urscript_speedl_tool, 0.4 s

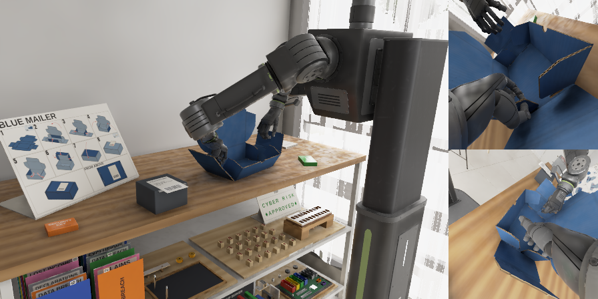R 213 365 1495, 19 97 15, -76 24 -61, 0, tips 54 81 67, 20 68 88, 4 71 93, -11 66 89, -26 58 77. L -11 449 1350, -7 100 6, -62 0 -78, 0, tips 13 -32 91, 16 -43 91, 6 -38 50, -9 -36 45, -18 -35 42. Base. Camera 487, 1 27 96, 100 -2 0

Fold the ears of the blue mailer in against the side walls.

speedl(in_tool([0.026, 0.025, 0.076, 0.00, 0.00, -0.03]), a=5) # right
rq_move(255) # right
set_thumb([0.000, 0.000, 0.000]) # right
set_index([0.000, 0.000, 0.000]) # right
set_middle([0.000, 0.000, 0.000]) # right
set_ring([0.000, 0.000, 0.000]) # right
set_little([0.000, 0.000, 0.000]) # right
speedl(in_tool([0.000, 0.000, 0.000, 0.00, 0.00, 0.00]), a=5) # left
rq_move(255) # left
set_thumb([0.000, 0.000, 0.000]) # left
set_index([0.000, 0.000, 0.000]) # left
set_middle([0.000, 0.000, 0.000]) # left
set_ring([0.000, 0.000, 0.000]) # left
set_little([0.000, 0.000, 0.000]) # left
set_base([0.000, 0.000, 0.000])
